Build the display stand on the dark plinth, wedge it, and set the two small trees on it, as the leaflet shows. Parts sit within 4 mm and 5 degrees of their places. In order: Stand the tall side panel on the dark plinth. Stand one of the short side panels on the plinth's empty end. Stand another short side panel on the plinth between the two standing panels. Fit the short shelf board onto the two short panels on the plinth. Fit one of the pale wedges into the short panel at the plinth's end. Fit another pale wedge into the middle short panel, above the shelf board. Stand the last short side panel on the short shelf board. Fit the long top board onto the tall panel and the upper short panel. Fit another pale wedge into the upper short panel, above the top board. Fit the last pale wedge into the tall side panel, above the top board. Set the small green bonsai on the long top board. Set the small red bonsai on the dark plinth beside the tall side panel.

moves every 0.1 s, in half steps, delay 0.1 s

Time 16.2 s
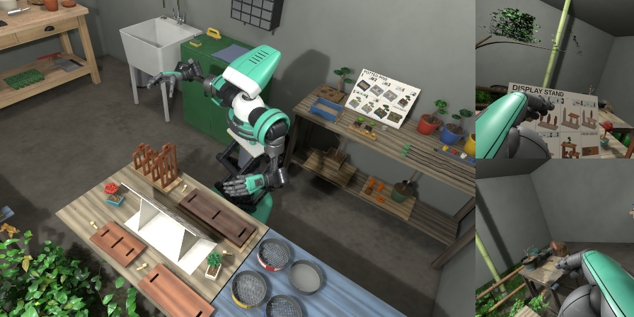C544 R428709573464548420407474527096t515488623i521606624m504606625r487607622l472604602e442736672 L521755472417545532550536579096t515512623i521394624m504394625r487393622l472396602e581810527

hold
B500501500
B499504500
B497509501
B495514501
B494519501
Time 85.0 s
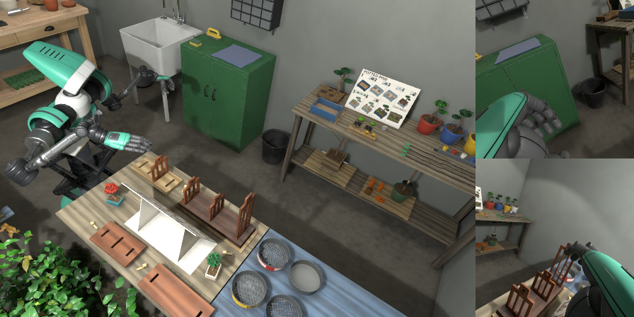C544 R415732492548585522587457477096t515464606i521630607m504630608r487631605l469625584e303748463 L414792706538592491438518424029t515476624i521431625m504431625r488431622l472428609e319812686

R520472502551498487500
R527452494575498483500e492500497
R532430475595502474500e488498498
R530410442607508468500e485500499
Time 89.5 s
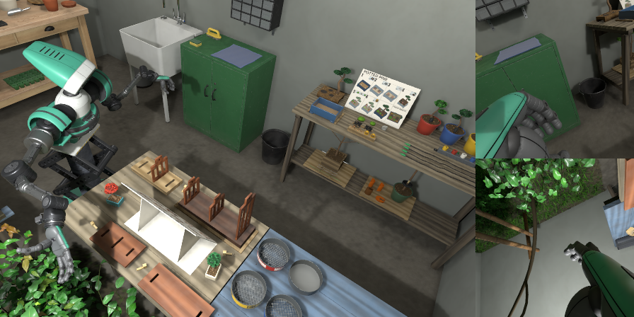C544 R366750362479495402563575483096t515464606i521630607m504630608r487631605l469625584e300752463 L414792706538592491438518424029t515476624i521431625m504431625r488431622l472428609e319812686

R553614587583494479500
R560600606584488481500
R562584619583484483500
R561564628579480484500
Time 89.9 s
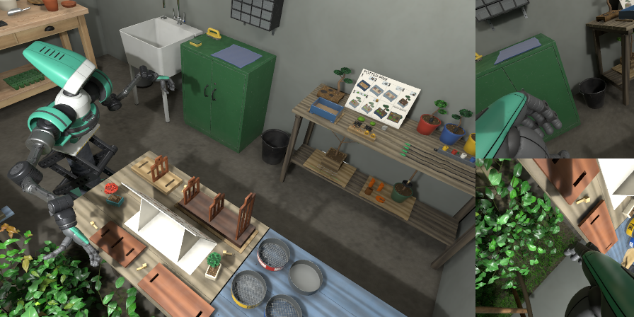C544 R378775381488552415572563528096t515464606i521630607m504630608r487631605l469625584e305753463 L414792706538592491438518424029t515476624i521431625m504431625r488431622l472428609e319812686

R557542628575476485500
R551522626570474485500e522504505
R543508617563474487500e522502505
R534496602553474486500e518502502
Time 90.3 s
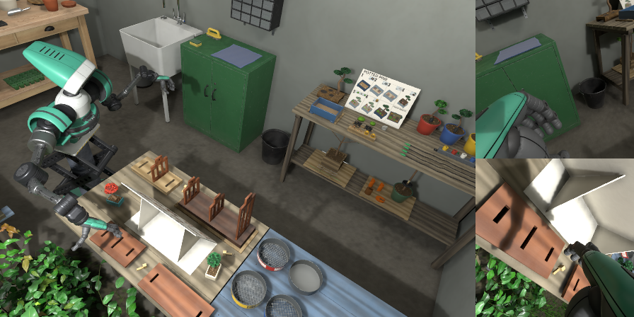C544 R389784408507587451568532566096t515464606i521630607m504630608r487631605l469625584e310755464 L414792706538592491438518424029t515476624i521431625m504431625r488431622l472428609e319812686

R526490587544476487500e516502501
R517486569537480491500
R511486550527486494500
R506492532516490495500
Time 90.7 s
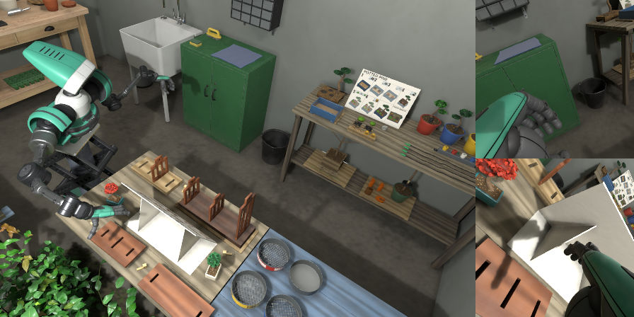C544 R395782426519596480558505582096t515464606i521630607m504630608r487631605l469625584e313755464 L414792706538592491438518424029t515476624i521431625m504431625r488431622l472428609e319812686

R503496516
R501498504503500499500
hold
hold
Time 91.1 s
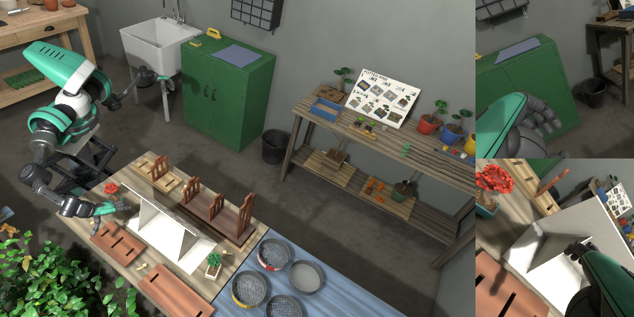C544 R395782429522597485555500583096t515464606i521630607m504630608r487631605l469625584e313756464 L414792706538592491438518424029t515476624i521431625m504431625r488431622l472428609e319812686

R498504499
R496524499
R492550497
R491576497
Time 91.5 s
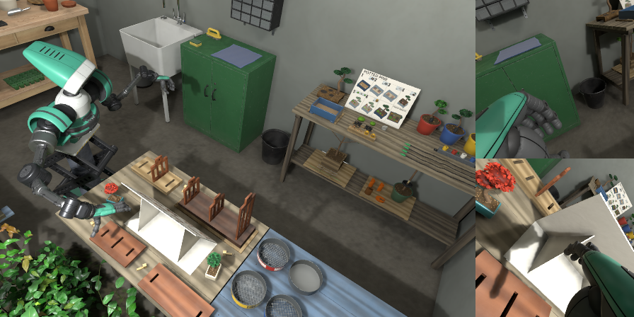C544 R395785429522597485556500583096t515464606i521630607m504630608r487631605l469625584e313756464 L414792706538592491438518424029t515476624i521431625m504431625r488431622l472428609e319812686

R489590496502498501500
R489588496
R491580497
R492564499
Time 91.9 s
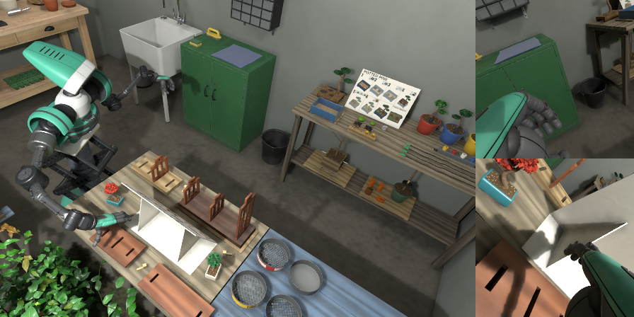C544 R393802428521597486555500584096t515464606i521630607m504630608r487631605l469625584e309761464 L414792706538592491438518424029t515476624i521431625m504431625r488431622l472428609e319812686

R494548500
R496524499
R498508499
R500500500
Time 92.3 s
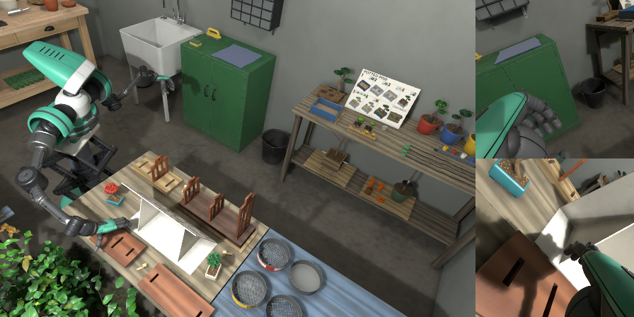C544 R392810428522597486555500584096t515464606i521630607m504630608r487631605l469625584e307763464 L414792706538592491438518424029t515476624i521431625m504431625r488431622l472428609e319812686

hold
R502502501
R510516501498502499500
R518532502
R519540500499502497500
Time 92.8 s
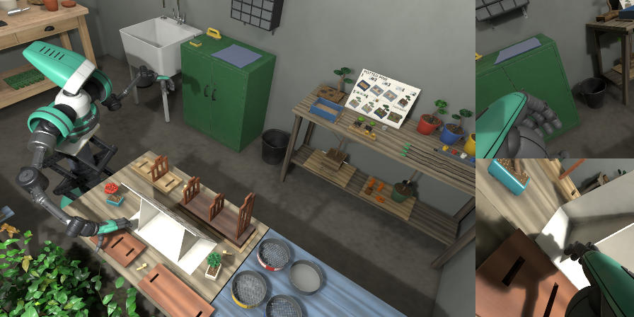C544 R393813428522597485555500583096t515464606i521630607m504630608r487631605l469625584e308764464 L414792706538592491438518424029t515476624i521431625m504431625r488431622l472428609e319812686

R514538496499500497500
R506524496
hold
hold
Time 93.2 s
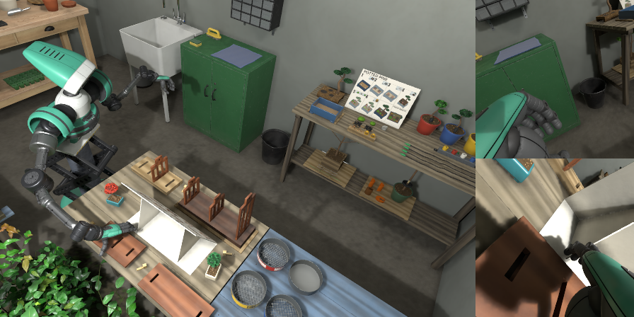C544 R396819428523596485556500583096t515464606i521630607m504630608r487631605l469625584e311767465 L414792706538592491438518424029t515476624i521431625m504431625r488431622l472428609e319812686

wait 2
Rt500503503i500497503m500497503r500496503l501498502
Rt500505505i500495504m500495504r500494505l502497504
Ri500495504m500495504r500494505
Rt500503503i500495504m500495504r500495504l501498503
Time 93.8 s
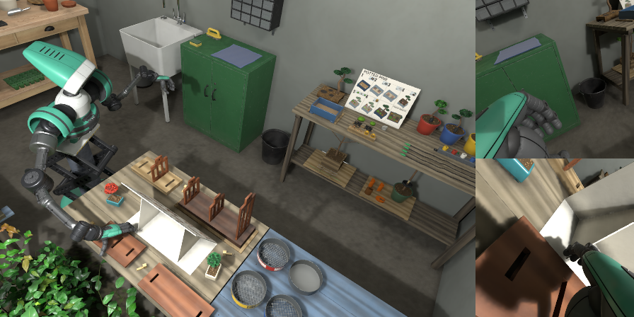C544 R396819428523596485556500583096t515466609i521627609m504628610r487628607l470623586e311767466 L414792706538592491438518424029t515476624i521431625m504431625r488431622l472428609e319812686

Rt500503502i500496504m500496504r500495504l501496504
Rt500503502i500496504m500496504r500495504l501495505
Rt500503502i500495504m500495504r500495504
Rt500503502i500493505m500495504r500494504l501497503
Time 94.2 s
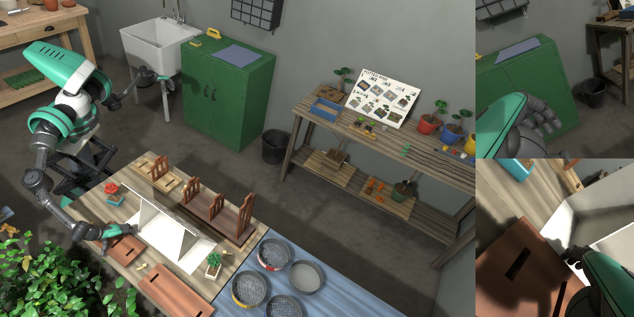C544 R396819428523596485556500583096t515470612i521622614m504622615r487621613l471619591e311767465 L414792706538592491438518424029t515476624i521431625m504431625r488431622l472428609e319812686

Rt500503502i500493505m500495504r500494504l500497503
Rt500503502i500493504m500495504r500494503l500496503
Rt500503502i500498501m500494503r500495503l500496504
Rt500504502m500493503r500495503l500496504
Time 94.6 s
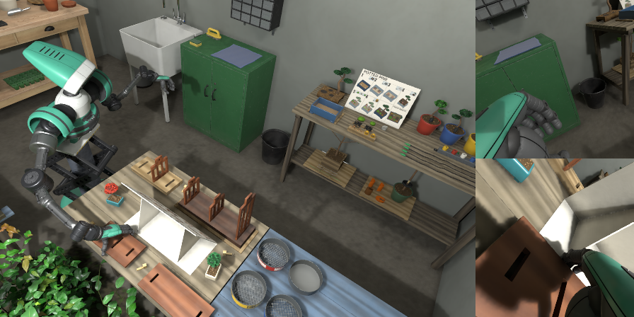C544 R396819428523596485556500583096t515474615i521615619m504616620r488614617l472614595e311767465 L414792706538592491438518424029t515476624i521431625m504431625r488431622l472428609e319812686

Rt500500501m500494503r500496503l500494504
Rt500498499m500495503r500499500l500496503
Rt500507503i500493503m500498500r500497501l500495503
Rt500519506i500489504m500497499r500497501
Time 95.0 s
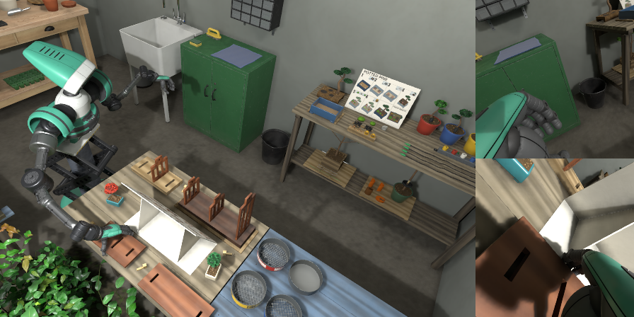C544 R396819428523596485555500583096t515475617i521615619m504611624r488611620l472606601e311767465 L414792706538592491438518424029t515476624i521431625m504431625r488431622l472428609e319812686

Rt501527508i500486505m500495500
Rm500493501r500495501
Rt501522505i500486504m500492501r500493502
Rt500521505i500485505m500491501
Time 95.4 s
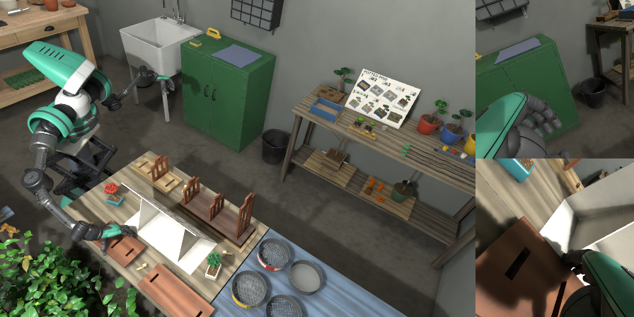C544 R396818427522596484556500583096t515481619i521614620m504612622r487611620l473601604e311767465 L414792706538592491438518424029t515476624i521431625m504431625r488431622l472428609e319812686

Rt500520505r500494502
Rr500493502l499501500
Rt500513504i500491504
Ri500491503
Rt500514504r500494502
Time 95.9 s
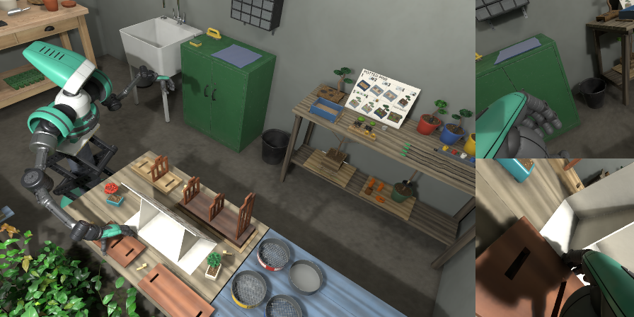C544 R396818427522596484556501583096t515480619i521614620m504611622r487611620l472602604e311766465 L414792706538592491438518424029t515476624i521431625m504431625r488431622l472428609e319812686

hold
Ri500492503
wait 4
R501486503
R501470503
R502460501
R500462500
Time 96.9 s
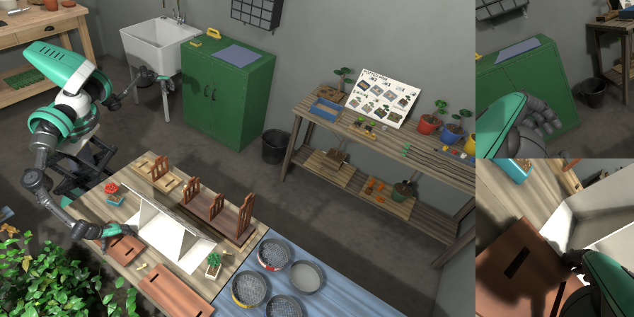C544 R396816428522596485555501583096t517480620i521613619m504611622r487611620l472602604e311766465 L414792706538592491438518424029t515476624i521431625m504431625r488431622l472428609e319812686

R500474500
hold
hold
hold
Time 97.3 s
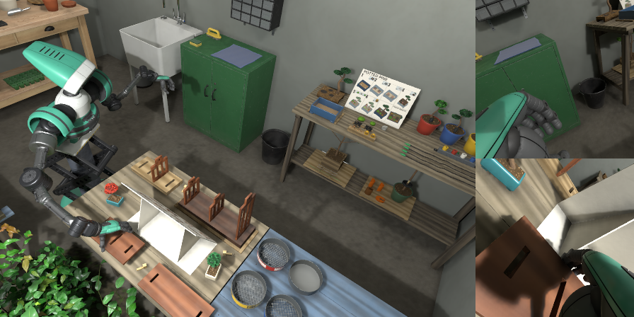C544 R396811428523596485556500583096t517480620i521614619m504611622r487611620l472602604e311764465 L414792706538592491438518424029t515476624i521431625m504431625r488431622l472428609e319812686

hold
hold
R499496504
hold
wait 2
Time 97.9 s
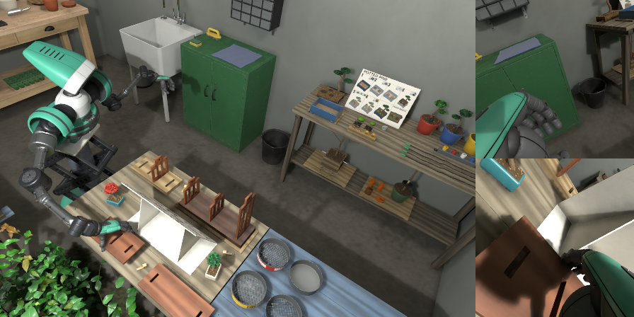C544 R396811428523596485556500583096t517480620i521614619m504611622r487611620l472602604e310764465 L414792706538592491438518424029t515476624i521431625m504431625r488431622l472428609e319812686

R480480510500496500500e471480493
R460460520500492500500
R439440532500490500500
R431432545500486500500
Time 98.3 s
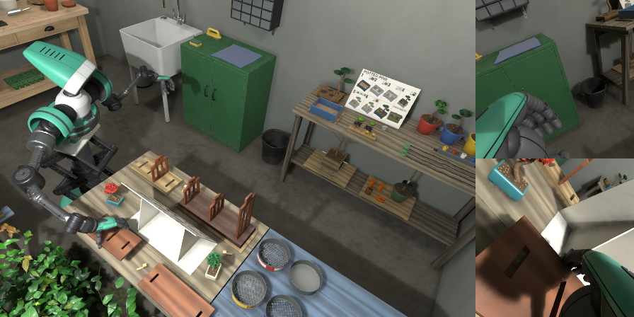C544 R391806430523596485553500585096t517480620i521614619m504611622r487611620l472602604e305761464 L414792706538592491438518424029t515476624i521431625m504431625r488431622l472428609e319812686

R427426554500482500500
R431428562502480501500
R436432572502476501500
R444436581502474501500
